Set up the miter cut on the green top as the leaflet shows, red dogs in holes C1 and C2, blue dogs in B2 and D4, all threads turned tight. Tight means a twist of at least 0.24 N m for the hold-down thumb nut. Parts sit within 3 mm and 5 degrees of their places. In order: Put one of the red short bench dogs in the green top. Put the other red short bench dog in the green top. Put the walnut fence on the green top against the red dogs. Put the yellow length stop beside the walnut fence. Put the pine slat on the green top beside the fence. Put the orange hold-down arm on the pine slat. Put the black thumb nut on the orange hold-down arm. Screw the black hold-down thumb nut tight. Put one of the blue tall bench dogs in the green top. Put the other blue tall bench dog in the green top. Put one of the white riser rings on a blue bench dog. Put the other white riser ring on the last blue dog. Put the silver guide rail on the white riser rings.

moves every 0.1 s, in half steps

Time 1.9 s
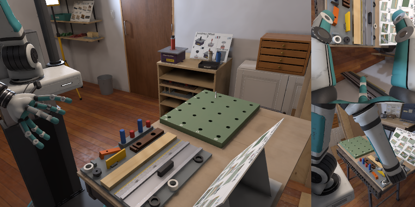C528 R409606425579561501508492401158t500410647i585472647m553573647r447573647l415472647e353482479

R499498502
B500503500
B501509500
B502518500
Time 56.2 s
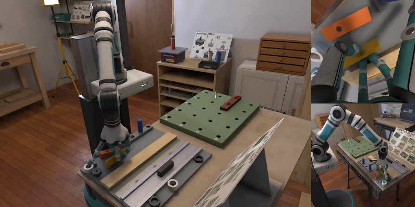C528 R456657442500600500574500433023t500481647i611464631m512517646r488516646l391465633e445529520

Rt500505500m498497500r503496500
Rt500505500m497497500r503496500
Rt500505500m497497500
Rt500505500m497497500r503496500
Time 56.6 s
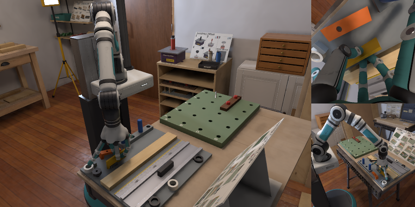C528 R456657442500600500574500433012t500488647i611464631m509513646r492512647l391465633e445529520

Rt500505500m497496500r503496500
Rt500502500m498496500r502498500
Rt500500499m497496500r500500499
Rt500512493i500500499m495492495r506491494l498499498
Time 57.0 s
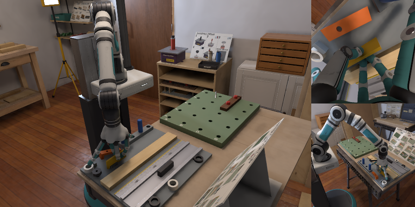C528 R456657442500600500574500433008t500489647i611464631m507510647r492511647l391465633e445529520

Rt500523485i497501502m490486488r512483487l501500500
Rt500530477i495502505m486480481r516478481l503501503
R500494503t500528478i494502505l505501504
R500490503t500527479i495502504r514478482l504501503
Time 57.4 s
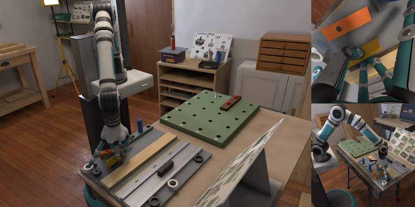C528 R456657442500600500574500433004t500492646i605466636m506509646r494510646l395466636e445529520

R499484502l504501503
R499480502i496501503l503501503
R499480502i497501502m487480483l503501502
R499482502
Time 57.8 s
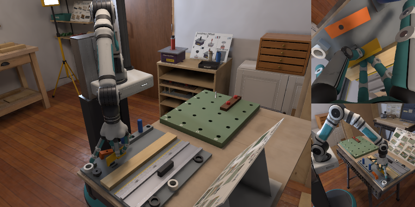C528 R456653442500600500574500433004t500492646i600467640m506509646r494510646l401468640e445528522

hold
Ri498501501
hold
Ri497501502r513478482
R500494503i496501502
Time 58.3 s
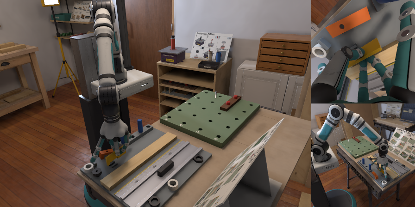C528 R456652442500600500574500433004t500492646i597469642m506509646r494509646l404469642e445527522

R500478503500498500500
R506460505497496500500
R517444514490492500500i498501501
R533436526482490496500i497501501
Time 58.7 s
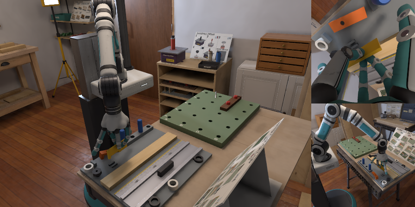C528 R458645443500600497576498436004t500492646i593470643m506509646r494509646l404469642e445524528

R559438542472486493500
R582448555463482491500
R599468566456478488500i498501501
R605484571454476484500
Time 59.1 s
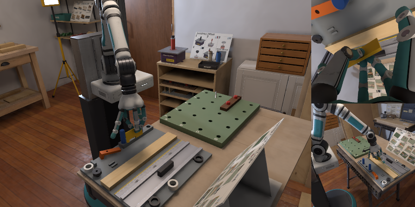C528 R478634455511594467584474453004t500492646i590471645m506509646r494509646l404469642e445514550

R605494571462474483500
R606498569471472485500
R607502567483472489500
R607502567495470493500
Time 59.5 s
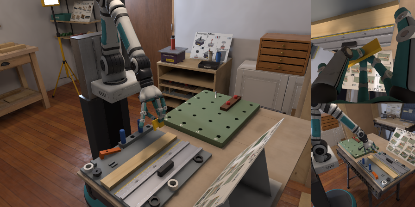C528 R498633467525585454588460474004t500492646i589471645m506509646r494509646l404469642e444512562

R607500567500470497500
R609500569500468497500r512477483
R608500573500468497500
R607500575500468500500
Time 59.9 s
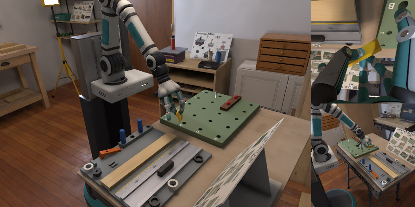C528 R525633485538584461591458498004t500492646i589471645m506509646r494509646l404469642e447512563

R605500576500468500500
R604500578500466500500
R602500581498466499500
R601500582498468499500
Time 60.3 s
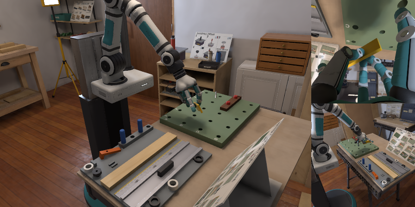C528 R548633502546584470589459520004t500492646i589471645m506509646r494509646l404469642e453513562

R596500584498468499500
R595500586497468498500
R593498589496468499500
R591498591497470500500
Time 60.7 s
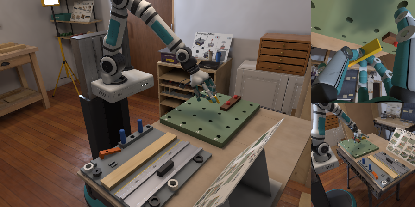C528 R568633521552583478582460542004t500492646i589471645m506509646r494509646l404469642e462515563

R590500592499470502500
R589500594502472507500
R589498594504472521500
R587498593507474533500
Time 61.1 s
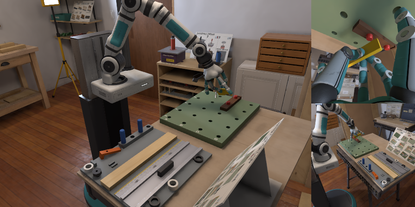C528 R586633539548587488576466556004t500492646i589471645m506509646r494509646l404469642e474519564

R579498583506478538500
R571496574506480538500t500526480m488479483r512477482
R566498568506482538500
R560508563504486534500
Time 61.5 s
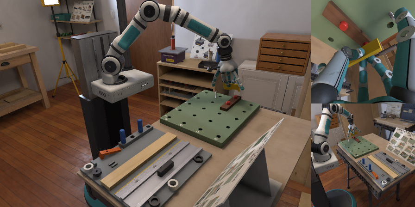C528 R603634558518598498573488567004t500492646i589471645m506509646r494509646l404469642e494532567

R555516559502488530500
R544528550501488521500
R533544539500490516500
R518546522501492508500
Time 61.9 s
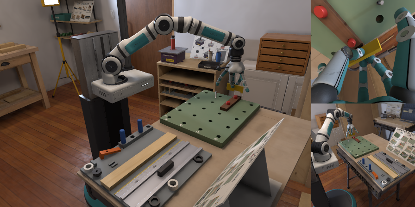C528 R612642568502600499569499573004t500492646i589471645m506509646r494509646l404469642e511550571

R507538508
R499520502
R496506499
hold
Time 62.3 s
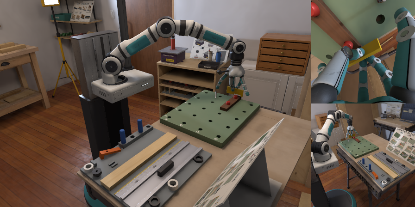C528 R613647569502600499568499574004t500492646i589471645m506509646r494509646l404469642e513553571

hold
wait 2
Rr511476482
R496496499
hold
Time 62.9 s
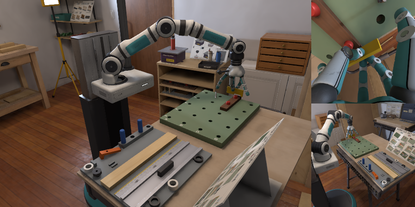C528 R612646568502600499568499574004t500492646i589471645m506509646r494509646l403468642e513553571

hold
hold
R497498500500496500500
R497500500502494501500
R497502500502494501500
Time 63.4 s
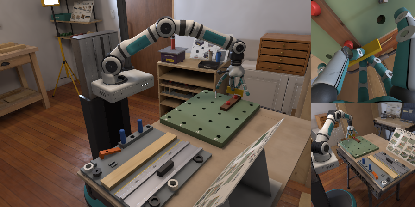C528 R612647568502600500566499575004t500492646i589471645m506509646r494509646l403468642e513553571

R497502498
R496504499500498500500
R497508500
R497514500
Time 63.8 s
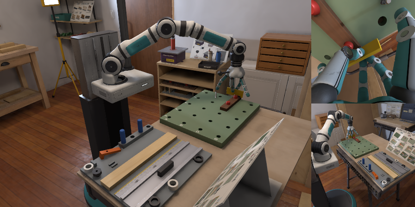C528 R612648568502600500565499576004t500492646i589471645m506509646r494509646l403468642e514554571

R497518500
R497518500
R497512500
hold
